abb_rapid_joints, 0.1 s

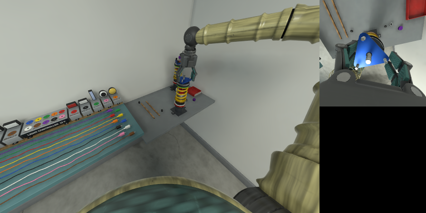R joints 141 44 42 101 122 78 44, 729 -302 1012, 1 -1 -100, -9 -100 1, 83. Torso joints 487. Base. Camera 133 -17 1342, 73 -14 -67, -19 -98 0
MoveAbsJ [141.4,44.3,42.0,101.0,121.9,78.2,43.7], vmax, fine, tool0;
g_MoveTo 83.1;
Set_torso [486.8];
Set_base [0.0,0.0,0.0];

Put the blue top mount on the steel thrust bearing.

MoveAbsJ [141.0,44.5,41.8,101.6,121.5,77.4,44.0], vmax, fine, tool0;
g_MoveTo 70.5;
